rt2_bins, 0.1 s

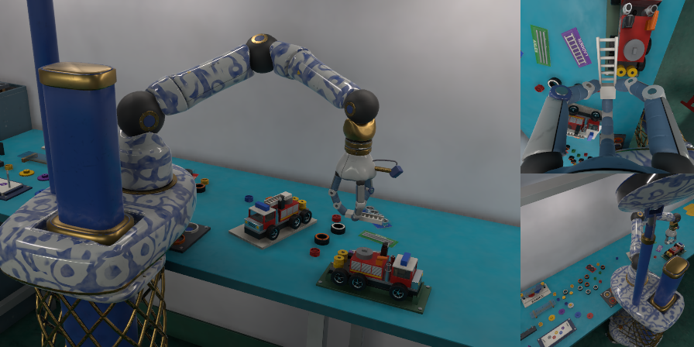R 133 -504 158, 1 0 -100, -84 54 -1, 23, tips 0 -19 146, 18 10 146, -16 10 145. Base. Camera -1096 -694 757, 87 30 -39, 33 -94 2

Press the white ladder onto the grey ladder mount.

0 117 119 125 128 128 126 239 128 128 128 128 128 128 128 128 128 128 128 128
